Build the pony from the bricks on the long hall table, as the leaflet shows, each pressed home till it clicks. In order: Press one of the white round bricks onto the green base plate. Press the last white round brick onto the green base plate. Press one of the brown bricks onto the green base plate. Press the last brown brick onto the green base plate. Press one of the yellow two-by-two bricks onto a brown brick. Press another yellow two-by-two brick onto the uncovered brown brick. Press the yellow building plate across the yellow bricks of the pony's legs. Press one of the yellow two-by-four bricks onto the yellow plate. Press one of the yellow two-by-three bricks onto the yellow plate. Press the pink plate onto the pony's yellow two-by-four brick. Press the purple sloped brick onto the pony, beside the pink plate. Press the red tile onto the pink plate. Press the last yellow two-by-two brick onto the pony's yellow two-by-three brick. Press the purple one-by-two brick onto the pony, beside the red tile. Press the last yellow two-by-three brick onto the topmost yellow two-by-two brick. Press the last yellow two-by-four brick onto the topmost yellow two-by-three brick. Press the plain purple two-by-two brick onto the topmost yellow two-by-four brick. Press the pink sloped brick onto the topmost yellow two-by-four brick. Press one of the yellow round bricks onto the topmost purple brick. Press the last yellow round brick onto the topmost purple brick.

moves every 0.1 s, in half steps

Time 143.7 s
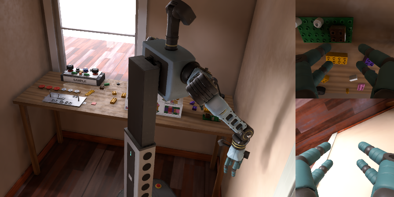C530 R614730478500600500558500581046t518469631i519531631m481531631r481469631e560621468 L625761661504598519402500518045t518531631i519469631m481470631r481530631e556682679

L521516492m500505501
L521520492t500495500i500506500m500505500r500495500
L512522495500500500500t500494500i500506500m500506500r500494500
L504522498t500494500i500506500m500506500r500494500
L497520501t500495500i500506500m500506500r500494500
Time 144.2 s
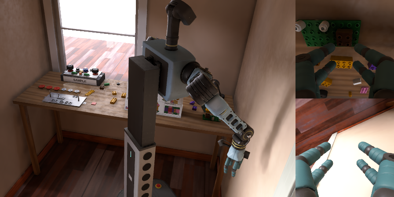C530 R615730478500600500558500581046t518469631i519531631m481531631r481469631e560621468 L628765660504598519402500518030t518523631i519477631m481477631r481523631e559683674

L497516501t500495500i500506500m500506500r500494500
L497512501t500495500i500506500m500506500r500494500
L499508502t500495500i500506500m500506500r500494500
Lt500495500i500506500m500506500r500494500
Lt500495500i500506500m500506500r500494500
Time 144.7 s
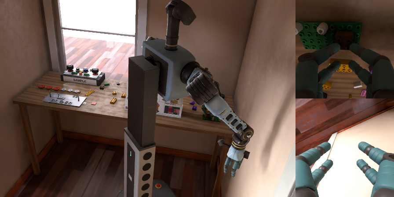C530 R614730478500600500558500581046t518469631i519531631m481531631r481469631e560621468 L628767660504598519402500518014t518515631i519485631m481485631r481514631e560684673

L497500501t500495500i500506500m500506500r500494500
Lt500495500i500506500m500506500r500494500
Lt500495500i500506500m500506500r500494500
L497502501t500494500i500506500m500505500r500495500
L497508501t500497499i500505498m500505498r500495498
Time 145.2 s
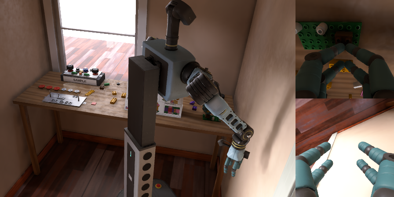C530 R614730478500600500558500581046t518469631i519531631m481531631r481469631e560621468 L628767660504598519402500518000t518508631i519493632m481493632r481507632e560684673

L497514501t500496497i500508495m500509495r500492495
L499518502t501493497i500510495m500511495r500489495
L499516502t501492497i500511495m500512495r500488495
L500516500i500511495m500513494r500487494
L500516500t500491497i500513495m500514494r500486494
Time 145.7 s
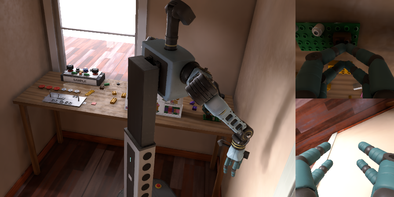C530 R614730478500600500558500581046t518469631i519531631m481531631r481469631e560621468 L628769660504598519402500518000t518507630i519495630m481494631r481506631e560684672

Li500514494m500515493r500485493
Lt500489496i500515493m500516492r500484492
Lt500488495i500516492m500518491r500482491
L500516500502500501500i500517491m500519490r500481490
Lt501487494i500518490m500520489r500480489
Lt501486493i500519489m500521488r500479488
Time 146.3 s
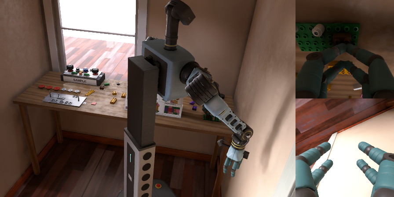C530 R614730478500600500558500581046t518469631i519531631m481531631r481469631e560622468 L628769660503598519402500518000t518507631i519496630m481495631r481505631e560684672

R504496505 L500514500
R516484521498496499500 L500508500t501495497i500509494m500511493r500490493
R530470539498492496500 L500500500t501511500i500488500m500490499r500510499
R548454561496488495500 L500480500t501523501i500474501m500476500r500524500
R557442576495484492500 L497454501t500523502i500474502m500475501r500524501
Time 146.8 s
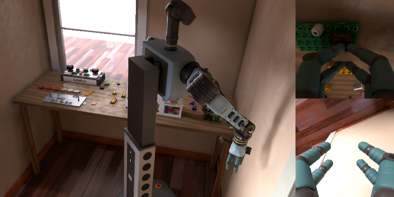C530 R618726483501600499556500583046t518469631i519531631m481531631r481469631e561621468 L628769660503598519402499518012t519516630i519488630m481487631r481513630e560684672

R562434583496480491500e530510492 L496420502498500499500i500478501
R563430586494478490500e538516490 L492396505496500500500t500506500i500490500r500509500
R562430588494476490500e542522488 L488380505493500500500i500496500
R564430589495476488500 L486372508490500501500
R566432588497476489500 L479370511489500503500
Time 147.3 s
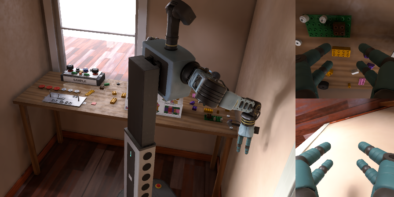C530 R632712500508600496542501591046t518469631i519531631m481531631r481469631e569624466 L627749660504599516402501518047t519531631i519469631m481469631r481531631e557678682

R564434584497478489500 L475368515488500505500e478450550
R557440576498482492500 L465370519488500505500
R545450561500486493500 L458374524488500505500
R527468541 L445380530486500504500
R513482522 L435386536486500504500
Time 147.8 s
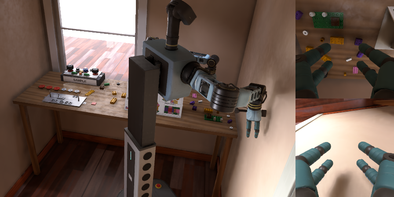C530 R643701515514599495531500595046t518469631i519531631m481531631r481469631e582629465 L621723664502600508402500518047t519531631i519468631m481469631r481531631e550669692

L428390539488500505500
L429396537490500506500
L442406531491500504500
R497500501 L456420523
L473446514
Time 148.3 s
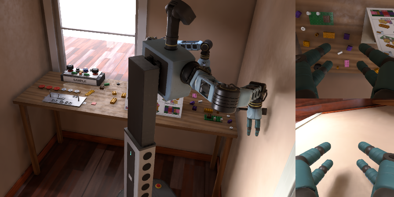C530 R644700516514599496530500595046t518469631i519531631m481531631r481469631e583629465 L609702671501600501402501518047t519531631i519468631m481469631r481531631e539661700

hold
hold
hold
hold
hold
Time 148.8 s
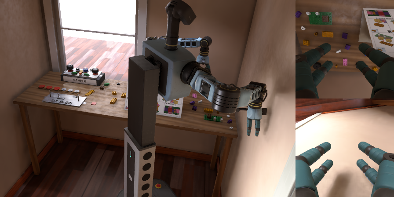C530 R644700516514599496530500595046t518469631i519531631m481531631r481469631e583629465 L607699672500600500402500518047t519531631i519468631m481469631r481531631e538660700

B500503504
B500507510
R496498502498500499500 L495500504 B500512517
B500517524
B499522531
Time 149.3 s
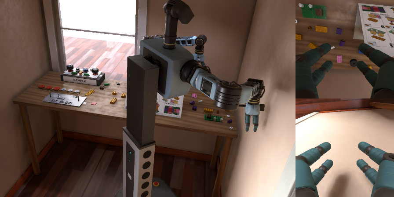C530 R645700525515599496526500597046t518469631i519531631m481531631r481469631e586629472 L600699679500600501401499513047t519531631i519468631m481469631r481531631e529660705

B499526538
B499530545
B499534550
B498538556
B498542561
